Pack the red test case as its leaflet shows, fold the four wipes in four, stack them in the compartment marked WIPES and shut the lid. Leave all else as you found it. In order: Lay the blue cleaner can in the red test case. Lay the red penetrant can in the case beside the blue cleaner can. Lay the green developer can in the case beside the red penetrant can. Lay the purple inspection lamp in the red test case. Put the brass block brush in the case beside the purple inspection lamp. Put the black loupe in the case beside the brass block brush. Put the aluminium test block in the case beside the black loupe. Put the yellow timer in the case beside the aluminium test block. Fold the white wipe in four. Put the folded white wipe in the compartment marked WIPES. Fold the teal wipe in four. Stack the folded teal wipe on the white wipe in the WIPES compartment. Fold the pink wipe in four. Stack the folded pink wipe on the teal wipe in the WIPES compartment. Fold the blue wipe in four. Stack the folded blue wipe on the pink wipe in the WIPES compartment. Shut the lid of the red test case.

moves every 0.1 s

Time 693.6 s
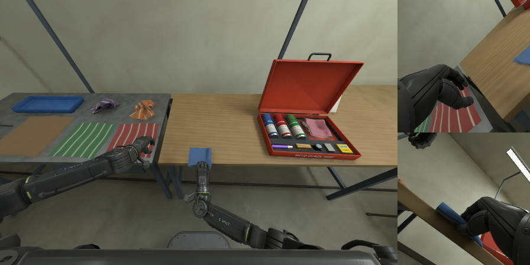C549 R501656331501542591500409542001t513530605i518545606m503543606r489542603l476541592e560628246 L443632340506594533483534407025t513479605i517442605m504442605r490442602l477440592e379578258 E500549

Rt500508500i500494499
Rt500504499i500493498m501496499
Rt500512496m501494497
Rt501519494i499491496m501493496
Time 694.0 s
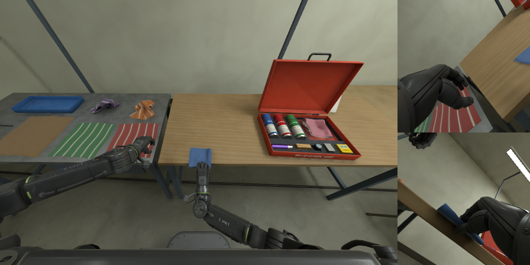C549 R501657331501542591500409542001t513529607i518542606m503542607r489540603l476540592e560628246 L443632340506594533483534407025t513479605i517442605m504442605r490442602l477440592e379578258 E500549

Rt501523493i498490496m501493496
hold
hold
Rm501492496
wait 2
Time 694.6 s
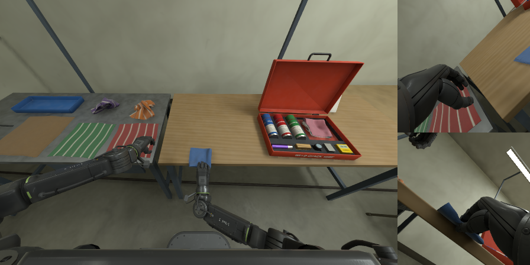C549 R501657331501542591500409542000t512530606i517544606m502543607r489540603l476540592e560628246 L443632340506594533483534407025t513479605i517442605m504442605r490442602l477440592e379578258 E500549

R501498499
R501496499
R501493500
R502489501499500500500
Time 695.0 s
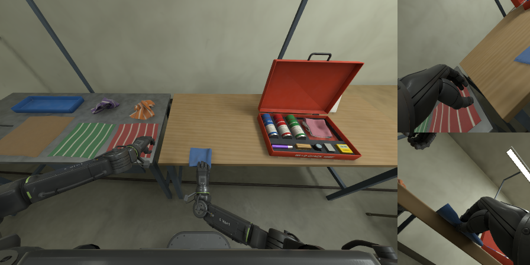C549 R501655331500542591500409542000t512531606i517544606m502542607r489540603l476540592e561628246 L443632340506594533483534407025t513479605i517442605m504442605r490442602l477440592e379578258 E500549

R503485503497500500500
R504481504495500500500
R506477507494500500500
R507475508492500501500
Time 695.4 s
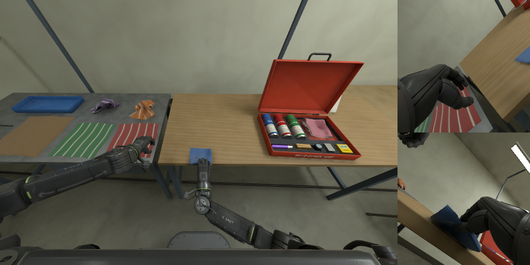C549 R502650332501547588500412547000t512531606i517544606m502542607r489539603l476540592e564627245 L443632340506594533483534407025t513479605i517442605m504442605r490442602l477440592e379578258 E500549

R508473510491500501500
R508473510491500501500
R508472510491500500500
R509472510491500500500
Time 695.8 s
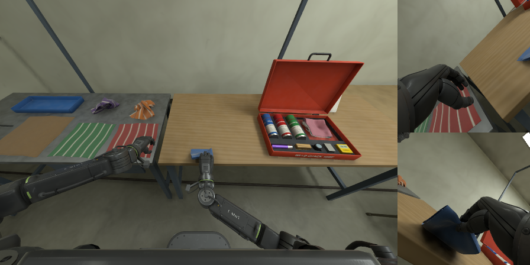C549 R505641336501557582501418557000t512531606i517544606m502542607r489539603l476540592e567627244 L443632340506594533483534407025t513479605i517442605m504442605r490442602l477440592e379578258 E500549

R512472511491500500500
R515473511491500500500
R519474511492500500500
R523474510492500500500
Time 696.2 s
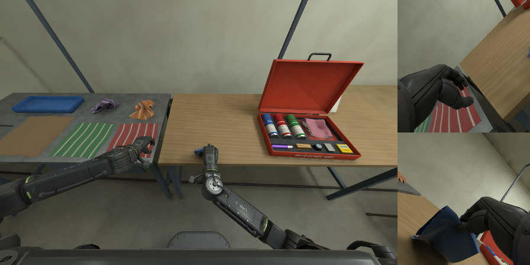C549 R509634339500565576501424565000t512531606i517544606m502542607r489539603l476540592e569626245 L443632340506594533483534407025t513479605i517442605m504442605r490442602l477440592e379578258 E500549

R526475510493500500500
R528476510493500500500
R528477510494500500500
R528477510494500500500e523489515
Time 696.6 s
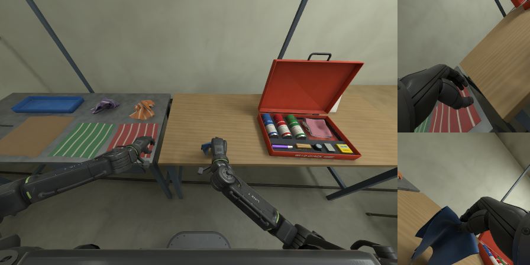C549 R518625343500571570500430571000t512531606i517544606m502542607r489539603l476540592e575624247 L443632340506594533483534407025t513479605i517442605m504442605r490442602l477440592e379578258 E500549

R527477510494500500500
R525479509494500500500
R522482507495500500500
R517486505
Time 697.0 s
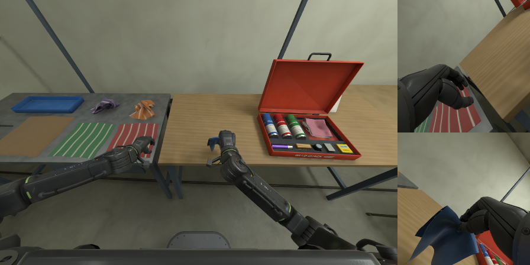C549 R526619346500576565500435576000t512531606i517544606m502542607r489539603l476540592e582620252 L443632340506594533483534407025t513479605i517442605m504442605r490442602l477440592e379578258 E500549

R511491503498500500500
hold
hold
hold
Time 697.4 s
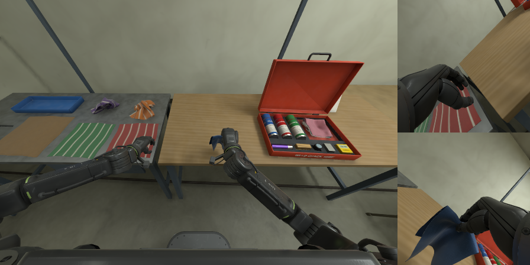C549 R528618347500576564500436576000t512531606i517544606m502542607r489539603l476540592e584619253 L443632340506594533483534407025t513479605i517442605m504442605r490442602l477440592e379578258 E500549

R501499499
hold
hold
hold
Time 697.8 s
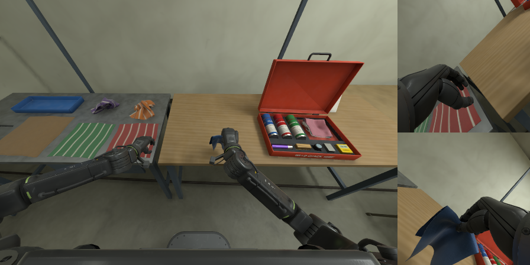C549 R528618347500576564500436576000t512531606i517544606m502542607r489539603l476540592e584619253 L443632340506594533483534407025t513479605i517442605m504442605r490442602l477440592e379578258 E500549

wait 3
R508498498499501500500
R516496497
R527494496498501500500
R536493494498501500500
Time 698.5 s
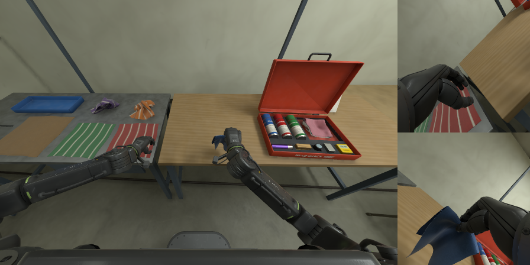C549 R532617346501577564501436577000t512531606i517544606m502542607r489539603l476540592e588618252 L443632340506594533483534407025t513479605i517442605m504442605r490442602l477440592e379578258 E500549

R544491493497501500500e538478490
R548490492497501500500e543473488
R550489492497501500500
R551490492496501500500
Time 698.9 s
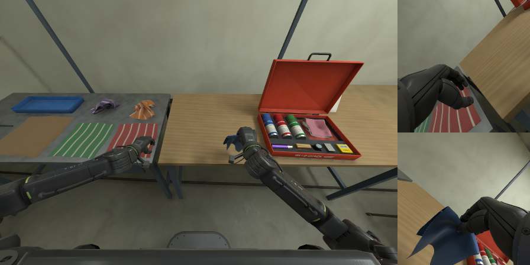C549 R547614344501579561502439579000t512531606i517544606m502542607r489539603l476540592e601610248 L443632340506594533483534407025t513479605i517442605m504442605r490442602l477440592e379578258 E500549

R552489492496501500500
R553489491496502500500
R553490490497502500500
R553491489497502500500e538447477
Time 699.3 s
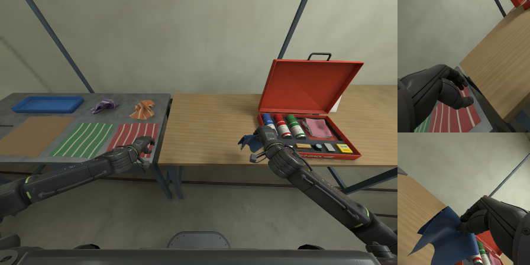C549 R564611341502582557503443582000t512531606i517544606m502542607r489539603l476540592e614597242 L443632340506594533483534407025t513479605i517442605m504442605r490442602l477440592e378578258 E500549

R552493487497501500500
R552495485496501500500
R551497483496501500500
R549498483496500500500
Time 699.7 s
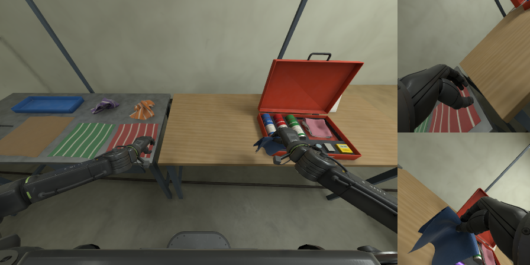C549 R581609337502584554505446584000t512531606i517544606m502542607r489539603l476540592e625577233 L443632340506594533483534408025t513479605i517442605m504442605r490442602l477440592e378578258 E500549

R548498483497500500500
R549499482497501499500
R551499482497501499500e494501460
R551498481497501499500e493500464
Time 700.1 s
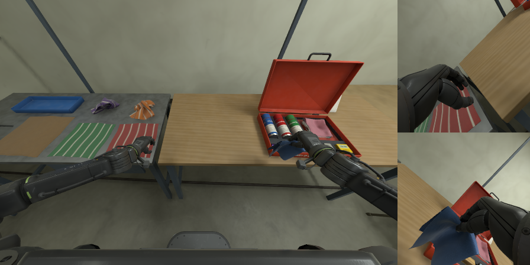C549 R597610331502586550504449586000t512531606i517544606m502542607r489539603l476540592e625571221 L443632340506594533483534407025t513479605i517442605m504442605r490442602l477440592e378578258 E500549

R549498483497501499500e493500470
R545498484e494498476
R537498487498501500500e496497482
R528499489e497497487
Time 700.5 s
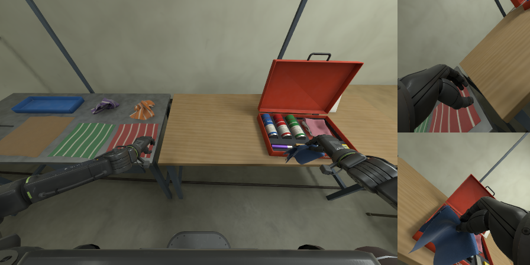C549 R612609327502588548505452588000t512531606i517544606m502542607r489539603l476540592e623570212 L443632340506594533483534407025t513479605i517442605m504442605r490442602l477440592e378578258 E500549

R517499493499501500500e498499493
hold
hold
hold
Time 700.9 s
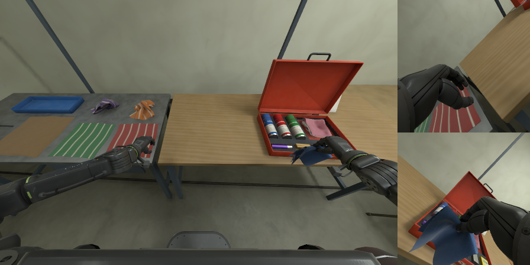C549 R616609325503588547505453588000t512531606i517544606m502542607r489539603l476540592e623570211 L443632340506594533483534407025t513479605i517442605m504442605r490442602l477440592e378578258 E500549

R500499499
hold
hold
hold
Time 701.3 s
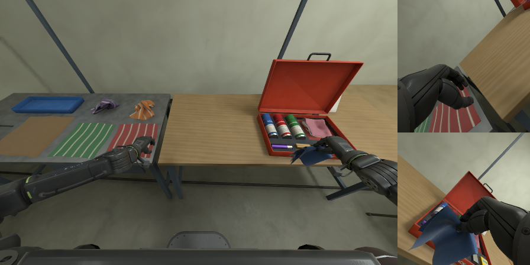C549 R617609325503588547505453588000t512531606i517544606m502542607r489539603l476540592e623570210 L443632340506594533483534407025t513479605i517442605m504442605r490442602l477440592e378578258 E500549

hold
hold
hold
B501498500
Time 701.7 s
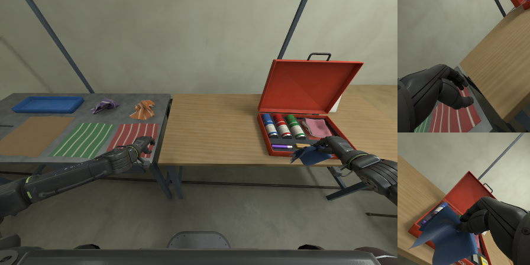C549 R617609325503588547505453588000t512531606i517544606m502542607r489539603l476540592e623570210 L443632340506594533483534407025t513479605i517442605m504442605r490442602l477440592e378578258 E500549

B505492500
B511482500
B517472500
B522463499
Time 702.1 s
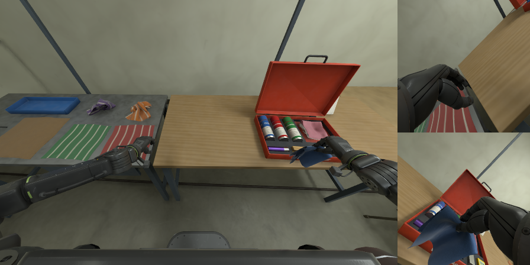C549 R617609325503588547505453588000t512531606i517544606m502542607r489539603l476540592e622570210 L443632340507594534483534408025t513479605i517442605m504442605r490442602l477440592e378578258 E500549

B526456499
B530450499
B533446499
B534444499
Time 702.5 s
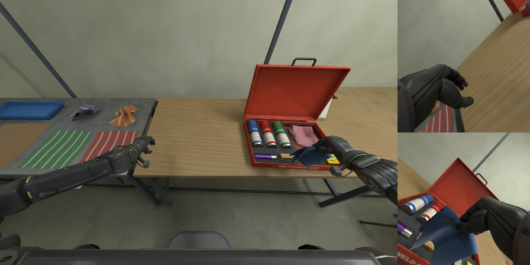C549 R617609325503588547505453588000t512531606i517544606m502542607r489539603l476540592e620570209 L443632340506594533483534408025t513479605i517442605m504442605r490442602l477440592e376578257 E500549

B534443499
B534444499
B532448499
B528453499
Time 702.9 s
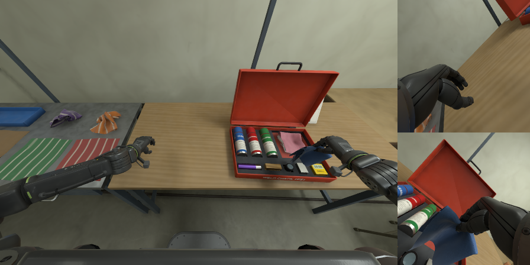C549 R616610325502588547506453588000t512531606i517544606m502542607r489539603l476540592e619570208 L442632340506594533483534407025t513479605i517442605m504442605r490442602l477440592e375578256 E500549

B524460500
B520468500
B514477500
B508486500
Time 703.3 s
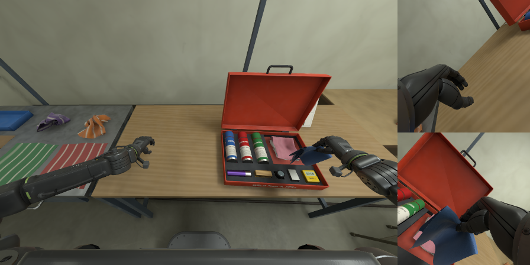C549 R616610324502588547505453588000t512531606i517544606m502542607r489539603l476540592e621570209 L442632339506594533483534407025t513479605i517442605m504442605r490442602l477440592e376578257 E500549

hold
hold
hold
hold
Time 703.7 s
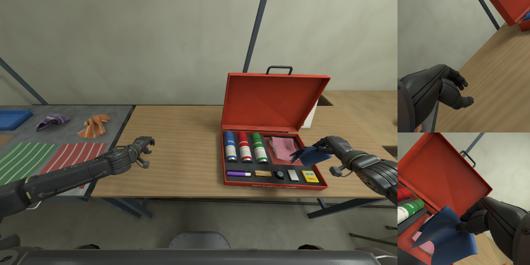C549 R617609325503588547505453588000t512531606i517544606m502542607r489539603l476540592e623570211 L443632340506594533483534408025t513479605i517442605m504442605r490442602l477440592e379578259 E500549

hold
hold
hold
hold
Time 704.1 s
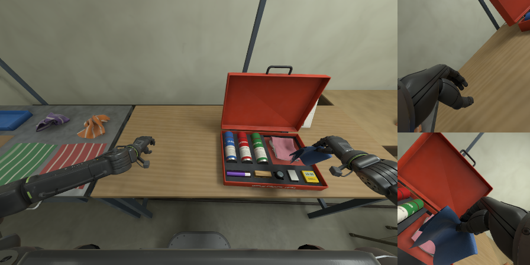C549 R617609325503588547505453588000t512531606i517544606m502542607r489539603l476540592e623570210 L442632340506594533483534407025t513479605i517442605m504442605r490442602l477440592e378578258 E500549

hold
hold
hold
hold
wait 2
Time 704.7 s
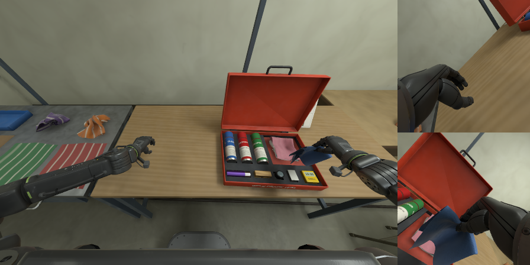C549 R617609325503588547505453588000t512531606i517544606m502542607r489539603l476540592e623570210 L443632340506594533483534407025t513479605i517442605m504442605r490442602l477440592e378578258 E500549

Re498507499
Re494518498
R500499499e490528497
Re487534497
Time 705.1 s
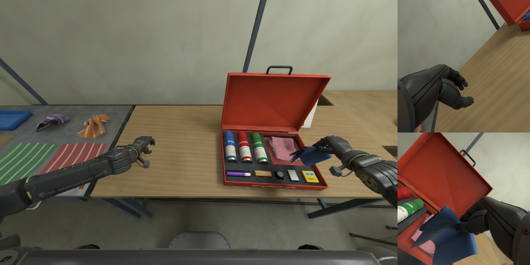C549 R617609325503588547506453588000t512531606i517544606m502542607r489539603l476540592e621574210 L443632340506594533483534407025t513479605i517442605m504442605r490442602l477440592e378578258 E500549

R499501499e487532499
R499504501499500500500e492522503
R499509502497500500500e498510506
R499513503495500500500e503501509
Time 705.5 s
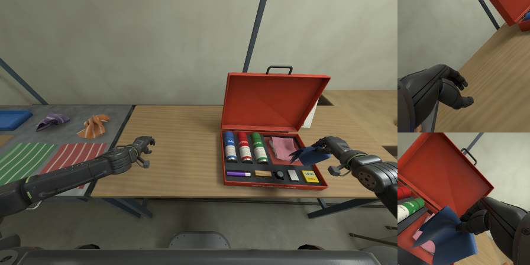C549 R617611325503589545506455589000t512531606i517544606m502542607r489539603l476540592e618582210 L443632340506594533483534407025t513479605i517442605m504442605r490442602l477440592e378578258 E500549

R499517504493499500500e505497512
R499519505492499500500e506496514
R499520506492499500500e507494516
R500519508492500500500
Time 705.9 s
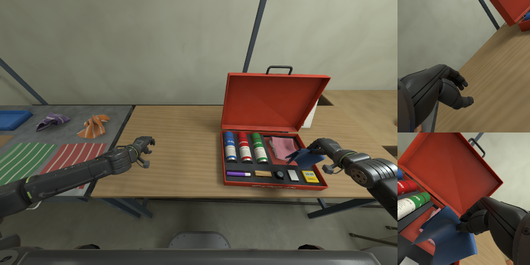C549 R616618327502593537505462593000t512531606i517544606m502542607r489539603l476540592e620582214 L443632340506594533483534407025t513479605i517442605m504442605r490442602l477440592e378578258 E500549

R500517510493500501500
R500514513493500501500
R500512516492500500500
R500510518492500500500
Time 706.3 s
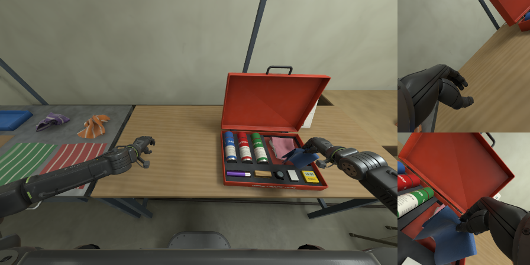C549 R616623332501596529505471596000t512531606i517544606m502542607r489539603l476540592e623578222 L443632340506594533483534407025t513479605i517442605m504442605r490442602l477440592e378578258 E500549

R500509518492500500500
R500508518493500500500
R501508518493500500500
R502508517493500500500
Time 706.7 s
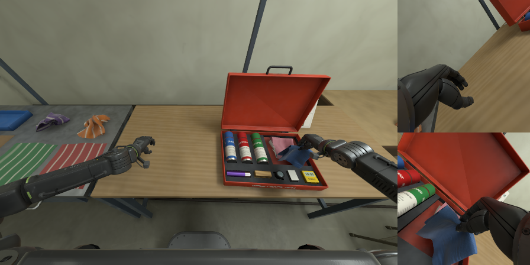C549 R616627338501598521505479598000t512531606i517544606m502542607r489539603l476540592e626572232 L443632340506594533483534407025t513479605i517442605m504442605r490442602l477440592e378578258 E500549

R503509517493501500500
R503509517493501500500
R501509518493500500500
R499509518494499501500
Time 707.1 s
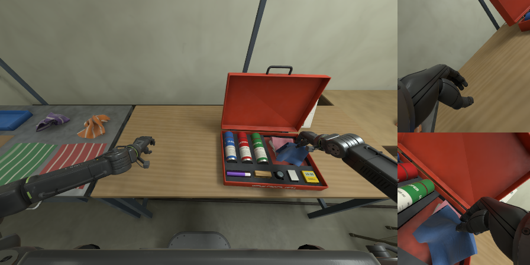C549 R617630343501599514506486599000t512531606i517544606m502542607r489539603l476540592e625575240 L443632340506594533483534407025t513479605i517442605m504442605r490442602l477440592e378578258 E500549

R498509518494499501500
R499509518494500500500
R499509518494500500500
R499510517493500500500
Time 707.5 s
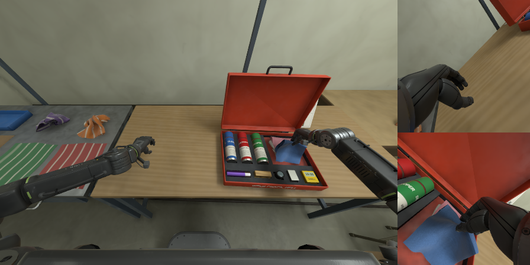C549 R617633349500600505505495600000t512531606i517544606m502542607r489539603l476540592e621583248 L443632340506594533483534407025t513479605i517442605m504442605r490442602l477440592e378578258 E500549

R499511516493500500500
R500511515493500500500
R500511514493500500500
R500511513493500500500
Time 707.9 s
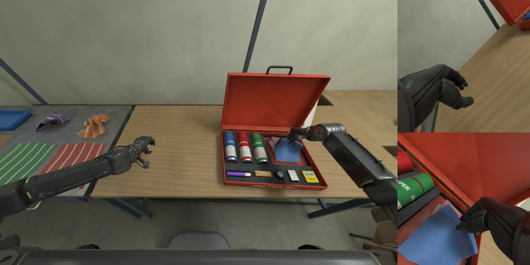C549 R618637354500600497505503600000t512531606i517544606m502542607r489539603l476540592e616587257 L443632340506594533483534407025t513479605i517442605m504442605r490442602l477440592e378578258 E500549

R500511513493500500500
R499511513493500500500
R499511513493500500500
R499510513494500500500
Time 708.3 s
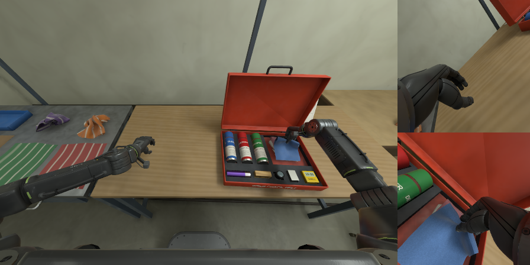C549 R617641358499599490505510599000t512531606i517544606m502542607r489539603l476540592e611589265 L443632340506594533483534407025t513479605i517442605m504442605r490442602l477440592e378578258 E500549

R500509512494500500500
R500508509495500500500
R500506507496500500500
hold
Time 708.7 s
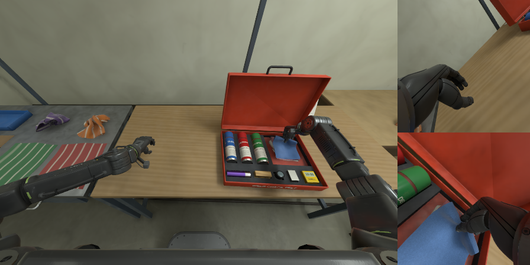C549 R618644362499599483505517598000t512531606i517544606m502542607r489539603l476540592e607590272 L443632340506594533483534407025t513479605i517442605m504442605r490442602l477440592e378578258 E500549

hold
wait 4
R499499499
R498499499
hold
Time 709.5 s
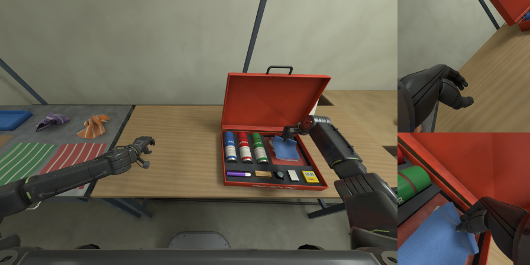C549 R617644362499598483505517598000t512531606i517544606m502542607r489539603l476540592e606590274 L443632340506594533483534407025t513479605i517442605m504442605r490442602l477440592e378578258 E500549

hold
hold
hold
Rt501514496i500494498m501498498r500504500l499504500
Rt500499499i501507501m500511500r499516502l498514501
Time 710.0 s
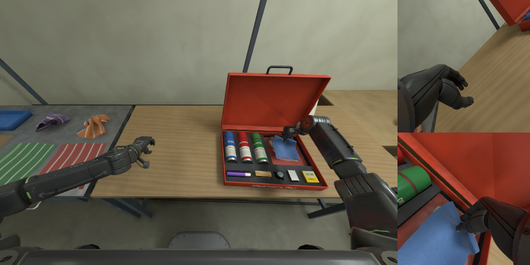C549 R617644362499598483505517598000t513532606i518545606m503543607r489541603l476542592e606590273 L443632340506594533483534407025t513479605i517442605m504442605r490442602l477440592e378578258 E500549

Rt500486499i500517500m500519499r500521500l500524500
Rt500482498i500518499m501519498r500519499l501518500
Rr501511498
Rt500493499l501505499
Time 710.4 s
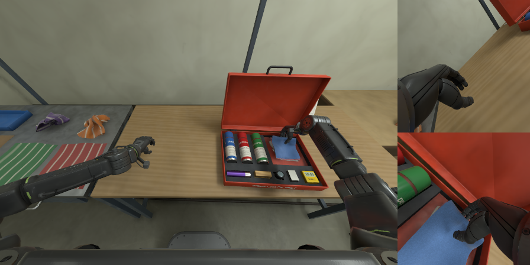C549 R617644362499598483505517598034t513516604i518563606m503563605r489563602l476563592e606590273 L443632340506594533483534407025t513479605i517442605m504442605r490442602l477440592e378578258 E500549

Rt500498500l501503499
Rr500501500
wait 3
R499498499
R499498499501500500500
R499497500503500500500
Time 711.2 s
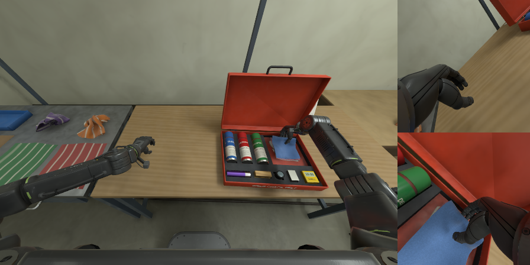C549 R617644362499598483505517598036t513515605i518564606m504564605r490564602l477566592e606590273 L443632340506594533483534407025t513479605i517442605m504442605r490442602l477440592e378578258 E500549

R500497500504500500500
R501497501506500499500
R502496502506500499500
R503494503507500499500
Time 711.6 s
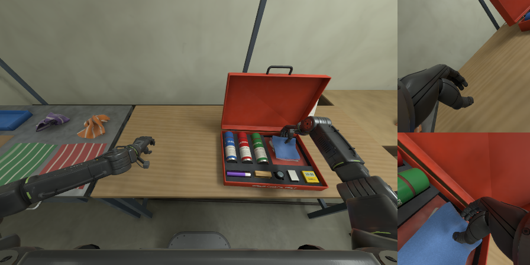C549 R617643363500599488505512599036t513515605i518564606m504564605r490564602l477566592e607590271 L443632340506594533483534407025t513479605i517442605m504442605r490442602l477440592e378578258 E500549

R504492504507500500500
R505491504507500500500
R505488503507500500500
R504487502506500500500
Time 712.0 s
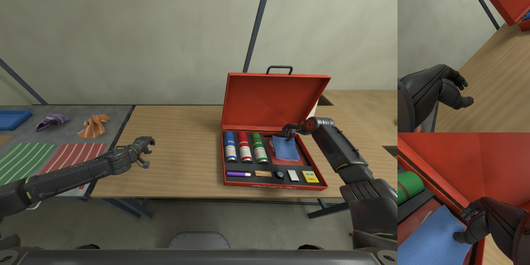C549 R619641365500600495505505600036t513515605i518564606m504564605r490564602l477566592e608590270 L443632340506594533483534407025t513479605i517442605m504442605r490442602l477440592e378578258 E500549

R503489501505500500500
hold
hold
hold
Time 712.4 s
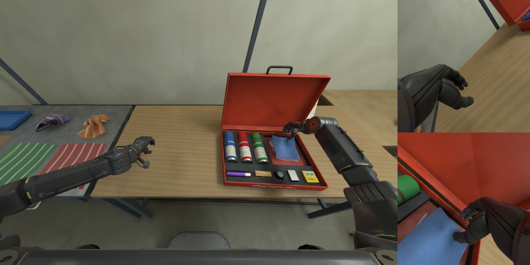C549 R620638365500600500505500600036t513515605i518564606m504564605r490564602l477566592e609590269 L443632340506594533483534407025t513479605i517442605m504442605r490442602l477440592e378578258 E500549

hold
R499497497
R498493495501500500500
R497489493502500500500
R496485491503500500500
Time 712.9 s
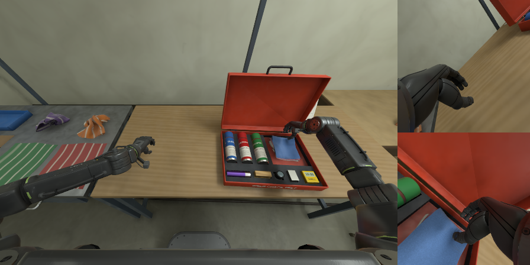C549 R619637365500600501505499600036t513515605i518564606m504564605r490564602l477566592e610589267 L443632340506594533483534407025t513479605i517442605m504442605r490442602l477440592e378578258 E500549

R495483490503500500500
R494481489503500500500
R493480488503500500500
R493479487503500500500
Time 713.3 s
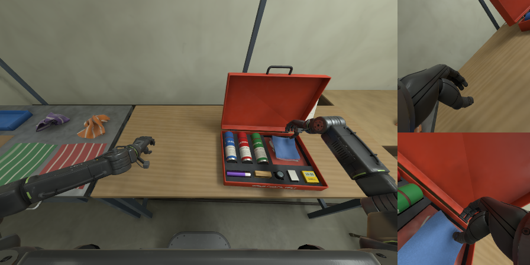C549 R617630361500600505505495600036t513515605i518564606m504564605r490564602l477566592e614588262 L443632340506594533483534407025t513479605i517442605m504442605r490442602l477440592e378578258 E500549

R491477487504500500500
R489475486504500500500
R487473485504500500500
R485470485504500500500
